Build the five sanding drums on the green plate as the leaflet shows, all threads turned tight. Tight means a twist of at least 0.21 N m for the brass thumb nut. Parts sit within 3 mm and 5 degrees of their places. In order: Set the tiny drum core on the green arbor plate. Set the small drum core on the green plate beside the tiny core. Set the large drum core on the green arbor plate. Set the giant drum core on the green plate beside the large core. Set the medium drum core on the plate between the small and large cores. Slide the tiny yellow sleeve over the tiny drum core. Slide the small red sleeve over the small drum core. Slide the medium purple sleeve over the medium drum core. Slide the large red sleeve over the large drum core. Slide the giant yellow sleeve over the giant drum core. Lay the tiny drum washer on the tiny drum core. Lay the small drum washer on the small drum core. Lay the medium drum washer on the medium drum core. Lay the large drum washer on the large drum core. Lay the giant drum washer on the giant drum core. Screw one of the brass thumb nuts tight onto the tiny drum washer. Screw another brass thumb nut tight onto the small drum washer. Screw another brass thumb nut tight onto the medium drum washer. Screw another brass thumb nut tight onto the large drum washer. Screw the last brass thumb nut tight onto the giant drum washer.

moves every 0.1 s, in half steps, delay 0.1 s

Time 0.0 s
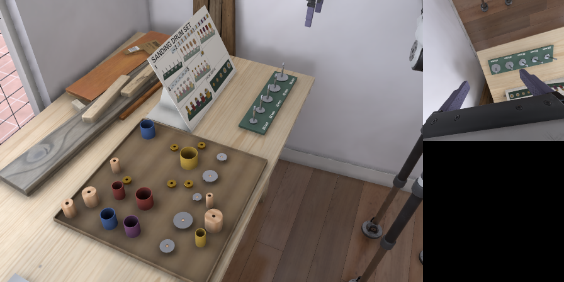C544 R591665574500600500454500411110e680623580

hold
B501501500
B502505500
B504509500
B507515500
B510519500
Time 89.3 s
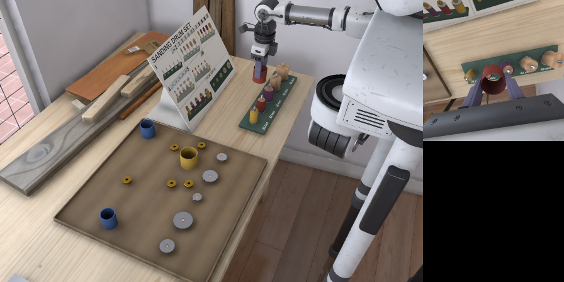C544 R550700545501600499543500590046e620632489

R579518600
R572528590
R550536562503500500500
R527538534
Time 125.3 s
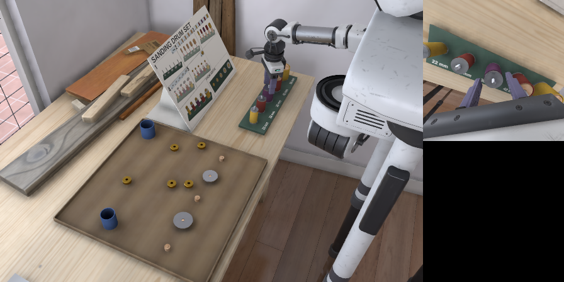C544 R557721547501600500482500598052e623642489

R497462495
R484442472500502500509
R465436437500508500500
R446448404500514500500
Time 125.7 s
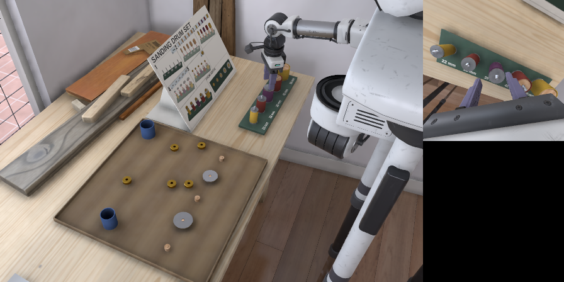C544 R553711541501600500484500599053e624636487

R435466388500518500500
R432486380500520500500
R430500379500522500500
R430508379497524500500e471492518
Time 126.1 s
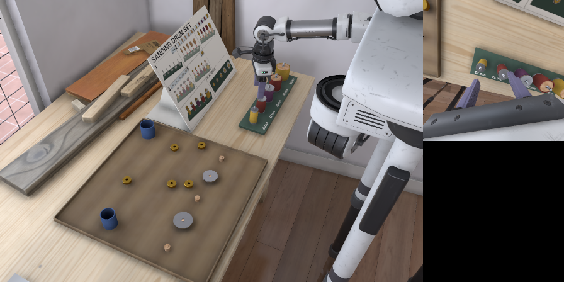C544 R540707518501600501498499600061e622629487

R430514379497526500500
R430518379499526502500
R430524379500526500500
R432526380500526500500
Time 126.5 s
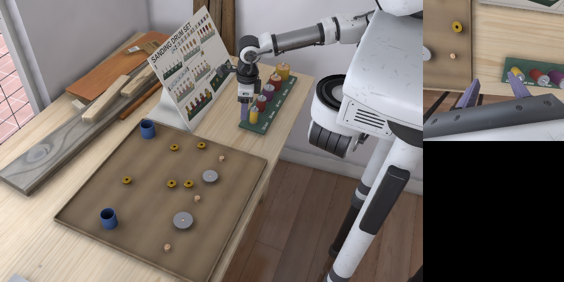C544 R525710493501600501516499599061e612627493

R433530381497526500500
R433534384499526502500
R433540384499524502500e382530540
R435546388500522500500
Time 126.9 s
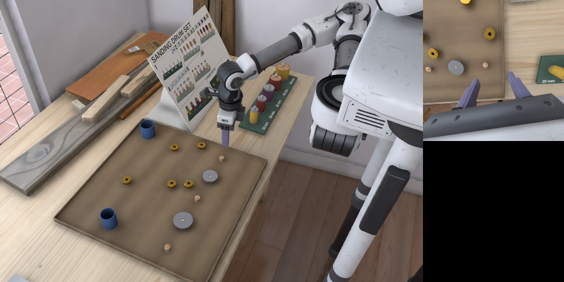C544 R513716472501600501531499595061e597628499

R439552393500518500500
R451550413499514502500
R468546444
R484532472499504502500
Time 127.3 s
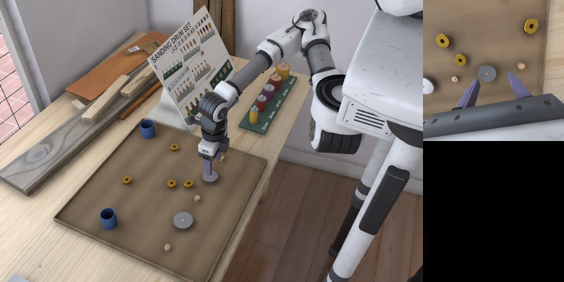C544 R502728452501600501541499591061e568638504

hold
hold
hold
R499516502
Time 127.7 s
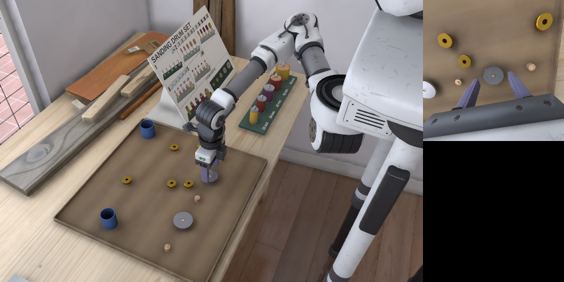C544 R501729450500600501542499591061e566640504

R499530502498500499491
R500528500
R502512501500500500460
R500502500502500501460
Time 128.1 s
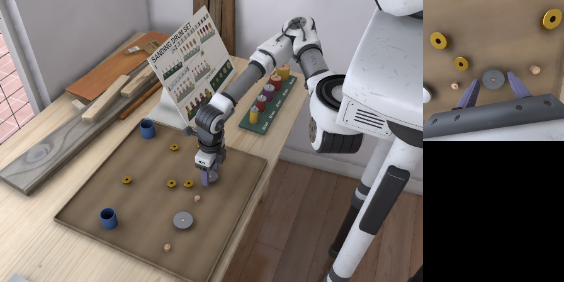C544 R501734451501600500542500591055e565643505

R500500500500500500460
R500500500500500500490
R500496503500500500490
R504476508500500500490
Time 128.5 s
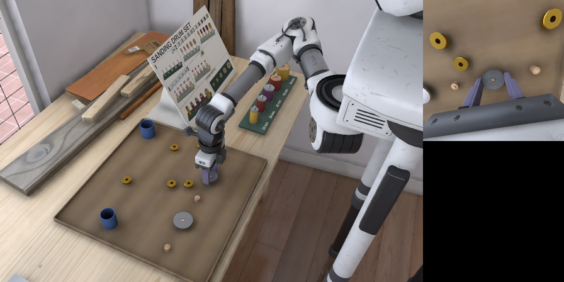C544 R501734451501600500542500591046e565643505

R511452519
R530438552
R548438584
R560448608
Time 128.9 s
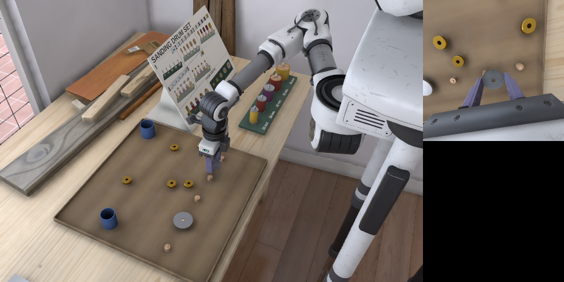C544 R505725458501600500542500591046e572636504

R565458618e632470469
R567466622e621480463
R568472620e606484459
R567476622e591488459
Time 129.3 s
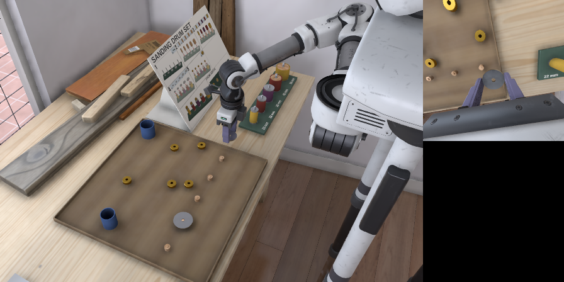C544 R520715484501600499542500591046e604628496

R569478623e577492461
R569480623e562500467
R569482623
R569486623503500500500
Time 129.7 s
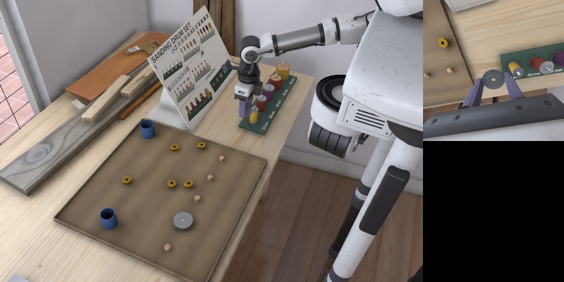C544 R532712506501600499542500591046e616628490

R569488623
R570492624
R570494624
R570498624
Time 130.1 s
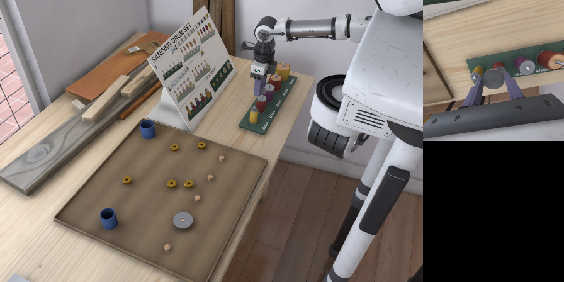C544 R549709534501600500542500591046e622631487

R566500623
R566508620
R560518611
R544528580
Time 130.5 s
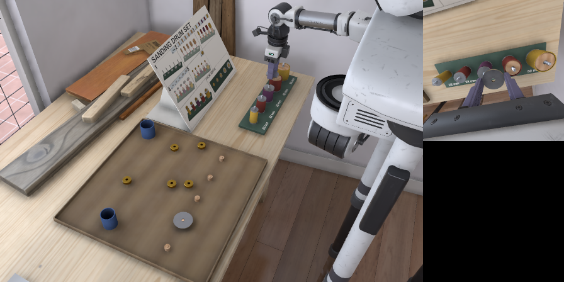C544 R562711558501600499542500591046e619636491

R524530547
R508522519
hold
hold
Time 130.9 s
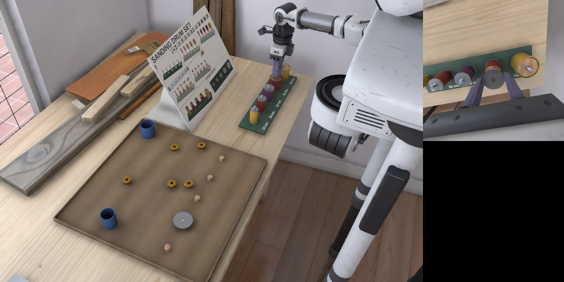C544 R566715564501600500542500591046e617640492

hold
hold
R500502500
R500506500
R500514500
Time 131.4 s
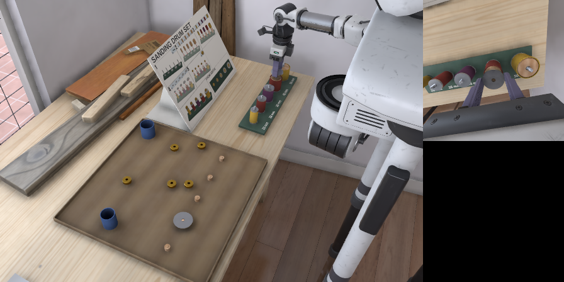C544 R566715564501600500542499591046e617640492

R499518502
R499524502
R500526500
R500520500
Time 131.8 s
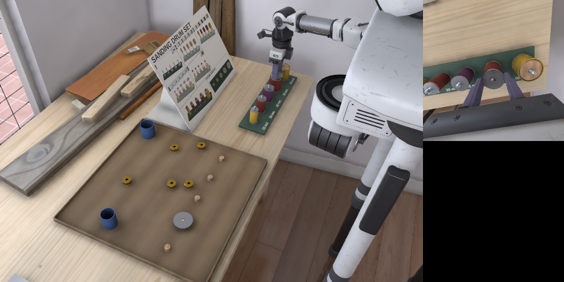C544 R566720564501600500542499591046e617642493

hold
hold
R500502500500500500513
hold
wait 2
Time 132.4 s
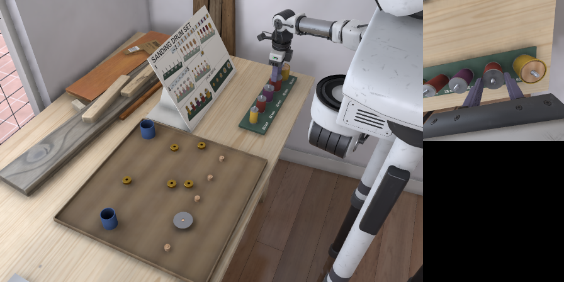C544 R566721564501600500542500591046e617643493

hold
hold
R498496499
R497476495
R492454484500500500510
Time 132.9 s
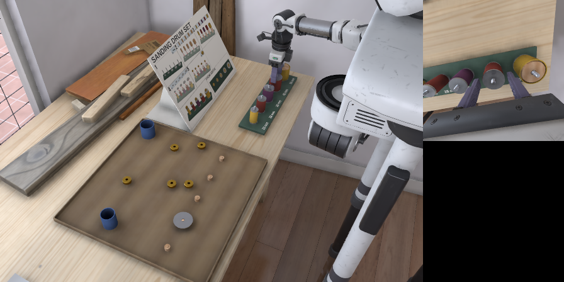C544 R565720564501600500542500591059e617642493

R476442453
R458444421
R444458397
R439472386
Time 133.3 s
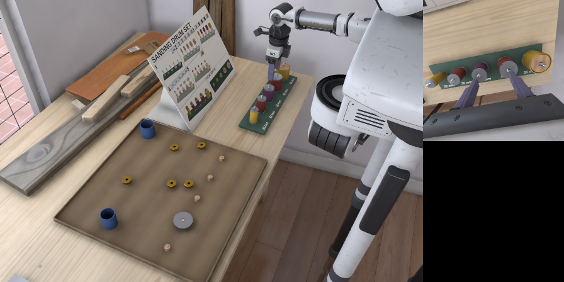C544 R559710553501600500542499591069e620635490

R436486384
R436492381
R434496380e498484496
R436500381
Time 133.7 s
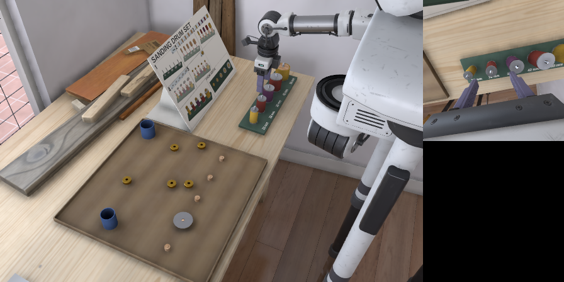C544 R547707530501600501542499591069e623628486

R436504381
R435506382
R435508382
R436510381
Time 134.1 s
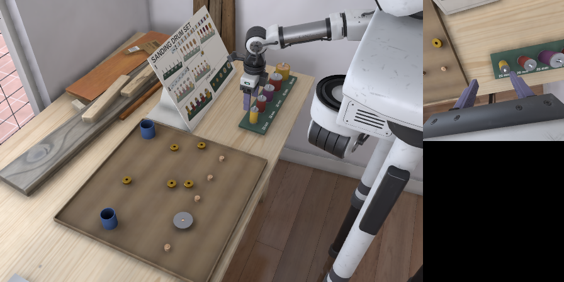C544 R532708503501600501542499591069e617624489

R436512381
R437512382
R437514382
R436516384
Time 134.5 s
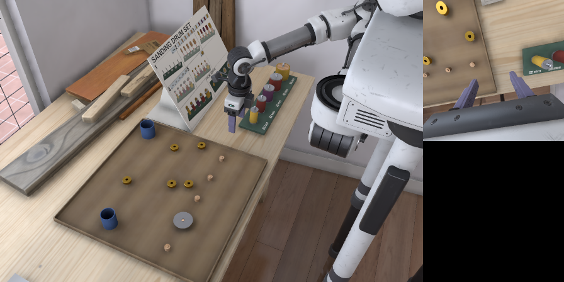C544 R521710482501600501542499591069e607623493

R436518384e386516538
R438520385e376518532
R438520385
R438522385
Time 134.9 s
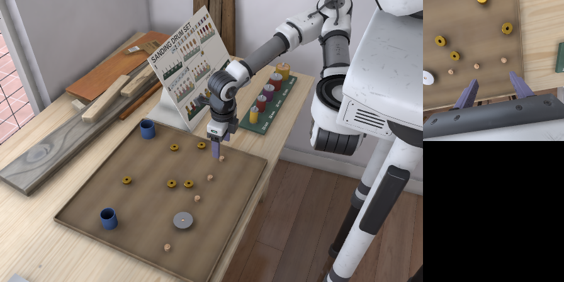C544 R506714455501600501542499591069e576625501

R437524382
R438526385
R438528385
R438530388
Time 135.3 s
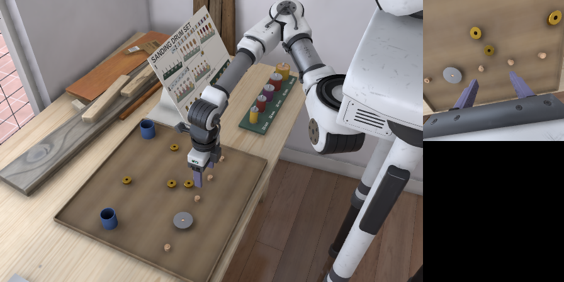C544 R493719432501600501542499591069e544630498

R442536393
R447538402
R463538428
R476532456
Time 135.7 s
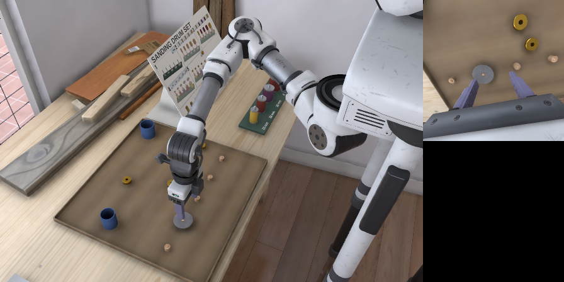C544 R483727412501600501542499591069e520637488

R489520481
hold
hold
hold
R500516500
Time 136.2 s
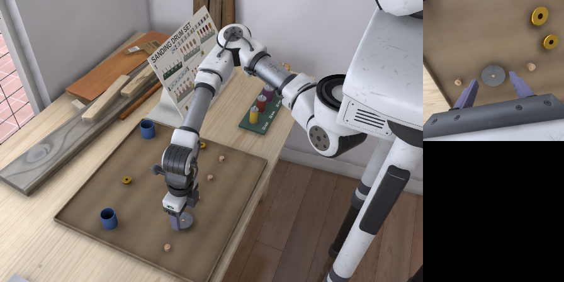C544 R481730410500600501542499591069e517640486

R500530500500500500491
R500526500
R499512502500500500460
R499502502500500500460
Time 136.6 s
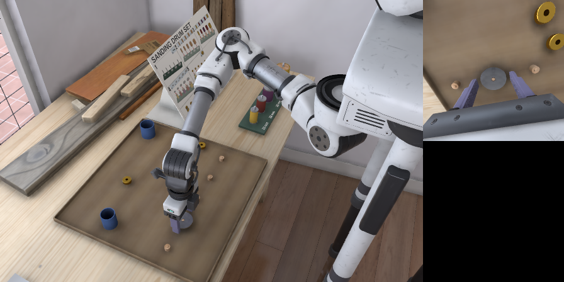C544 R481734410500600501542499591069e516642486

R500500500500500500460
R500500500500500500490
R502496501500500500490
R502476504500500500490
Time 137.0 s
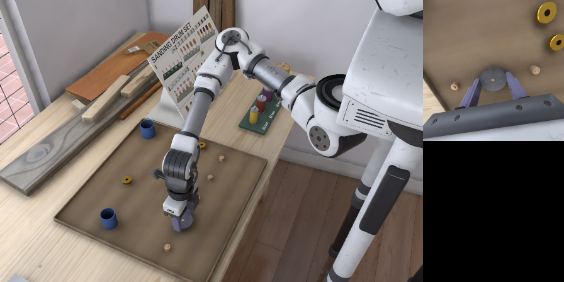C544 R481734410501600501542499591054e516642486

R507450513
R524434547
R542432579
R556442603
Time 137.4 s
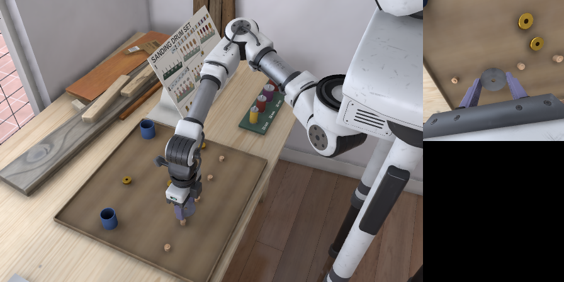C544 R486722418500600501542499591054e528633492

R562452612e650464555
R563464618
R564470619
R564476619500500500500
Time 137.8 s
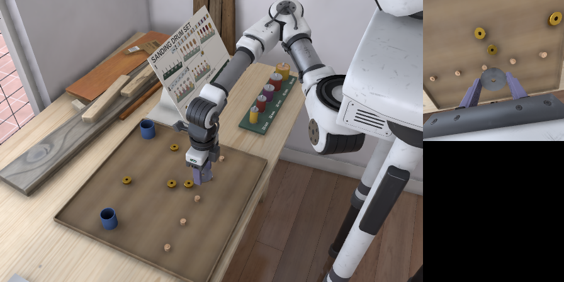C544 R498714442500600500542500591054e560627501

R566480620
R564482622
R564484622
R564486622
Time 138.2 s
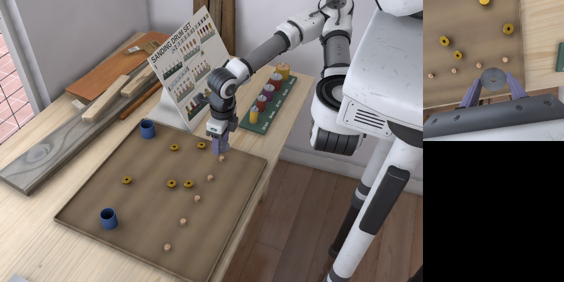C544 R512710466500600500542500591054e591624499

R564488622
R564490622
R564492622
R564492622
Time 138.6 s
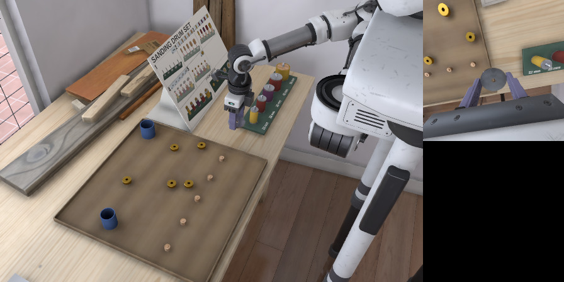C544 R524708488500600500542500591054e608624493

R566492623
R566494623
R566498623
R564498622
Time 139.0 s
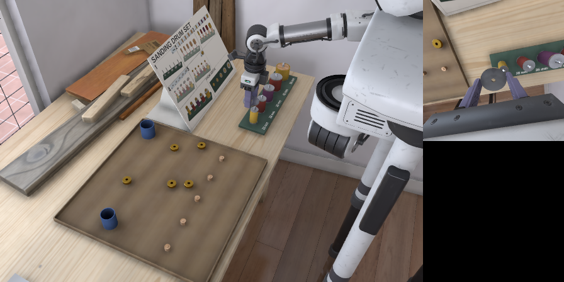C544 R539707516500600499542500591054e621627487

R564500622
R564500622
R566502623
R566504623
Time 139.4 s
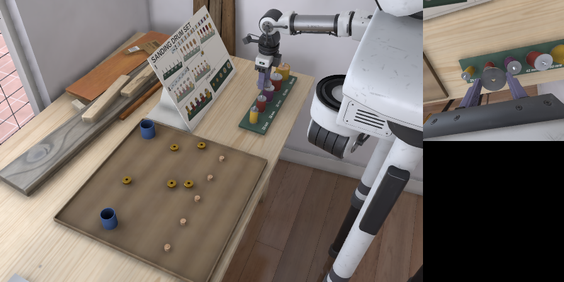C544 R553707541500600499542501591054e622631487

R563506623
R563508623
R562512622
R560518618
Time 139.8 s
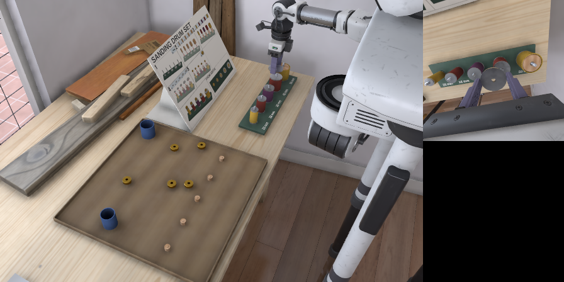C544 R566708566500600499542501591054e616637492

R554524609
R539528579
R521530547
R507520521
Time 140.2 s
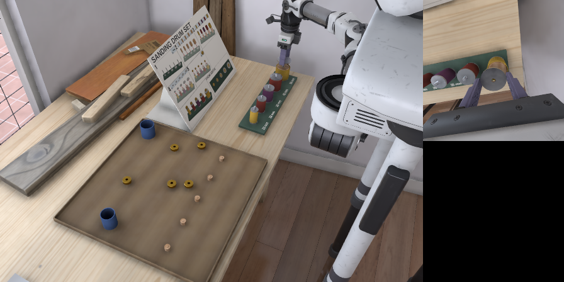C544 R575713581500600499542501591054e608644498

hold
hold
hold
hold
hold
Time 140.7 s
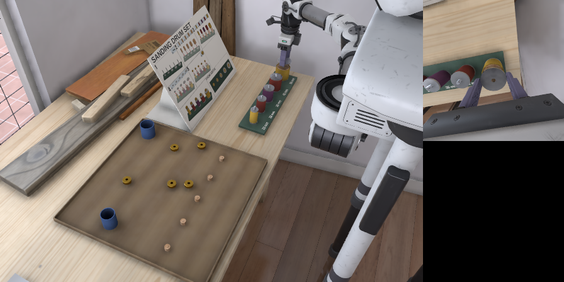C544 R575715583501600500542500591054e605646499

R497502500
R497506500
R497512500
R500518500
R500524500
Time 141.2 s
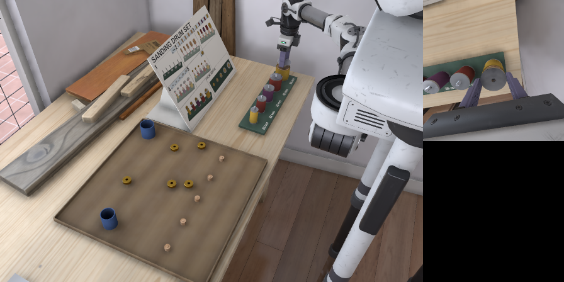C544 R575717583501600500542500591054e605647499

R500526500
R500518500
R500508500
hold
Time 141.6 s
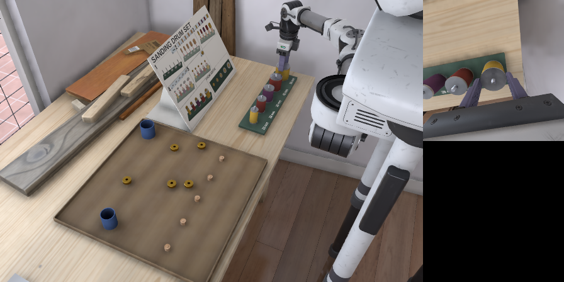C544 R575721583501600500542500591054e605649499

hold
R500500500500500500513
hold
hold
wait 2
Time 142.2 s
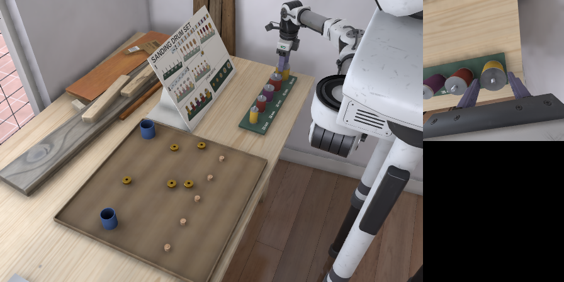C544 R575721583501600500542500591067e605649499

hold
R497488498
R493466492
R474448475500498500500
R448442446500496500500
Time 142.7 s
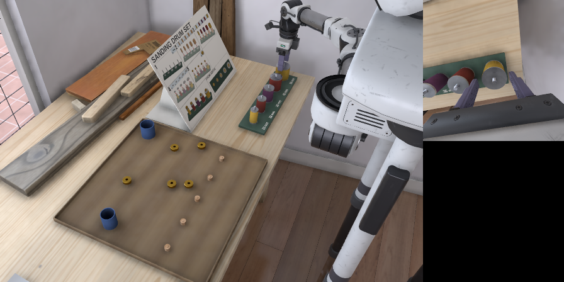C544 R574717582501600500542500591067e607645498

R421452423500492500475
R410466411500490500500
R403480406499490502500
R403488403499490502500
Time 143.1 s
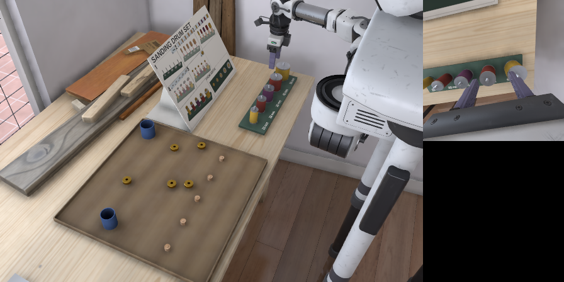C544 R558708567501600501537499593064e612637495

R401494402499488502500
R401498402499486502500e485490506
R401500402499486502500e481494508
R403502403500484500500e469496514
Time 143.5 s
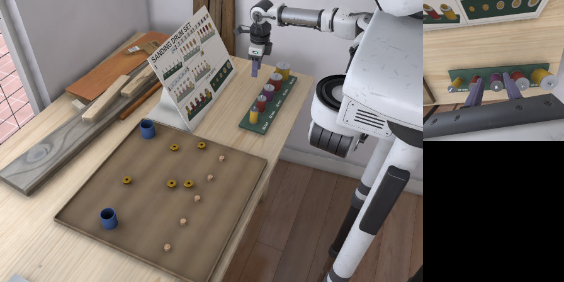C544 R541707549500600501530499595042e611634495

R403504403498484499500e459494516
R402508405498484499500
R402510405499484502500
R405510405499484502500
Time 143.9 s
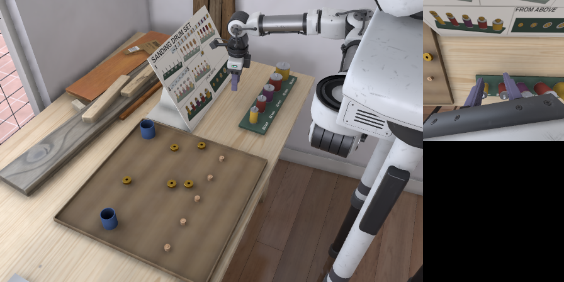C544 R521708530501600501519499598042e603632498

R405510405499484502500
R405512405500484500500
R405514405500484500500
R405516405500484500500
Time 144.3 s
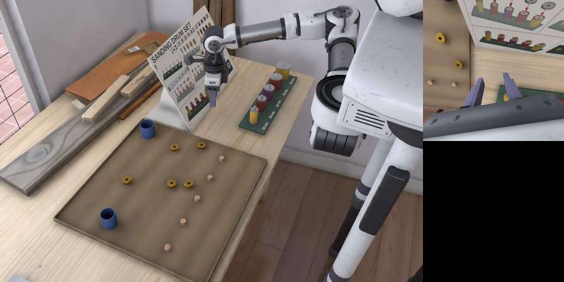C544 R501710511500600501508499600042e589632502

R405518405499484502500
R403518406499484502500
R403518406500484500500
R403520406500484500500
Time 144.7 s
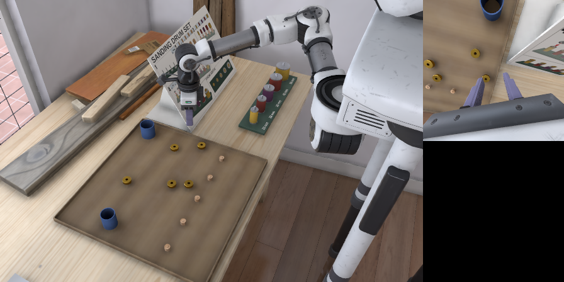C544 R479714489500600500495500600042e563635503

R406522406500486500500
R406524406499488502500
R406526406499488502500
R405528407500488500500
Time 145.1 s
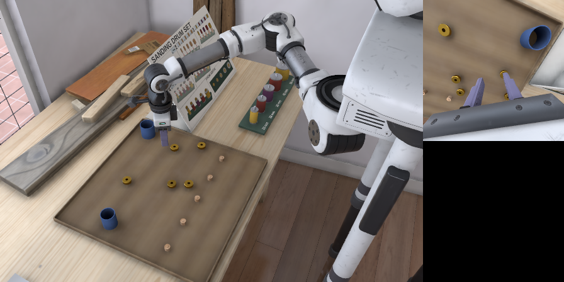C544 R460718470501600500486500599042e539639498

R408532410500490500500
R412536415502492501500
R428538430500494503500
R451536452499496502500
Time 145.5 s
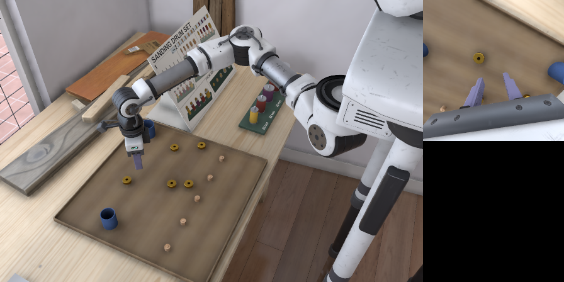C544 R443724454501600501480500598042e522644490

R476526476500498500500
R491512493
hold
hold
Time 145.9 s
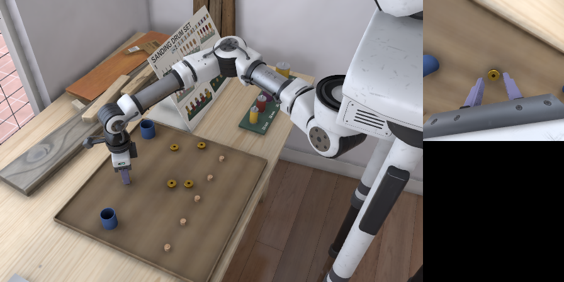C544 R437730447501600501477499597042e514648485

hold
R500512500
R499526502
R500532500
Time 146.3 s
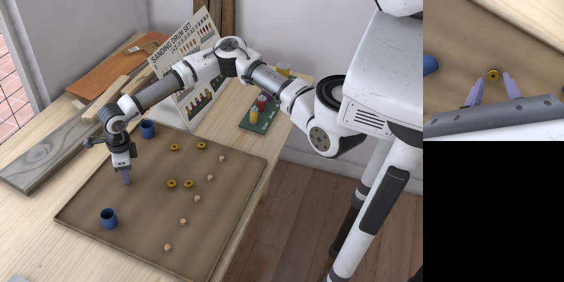C544 R437731447501600501478499597042e514649485

R500526500500500500491
R500516500
R500510500500500500460
R500504500500500500460
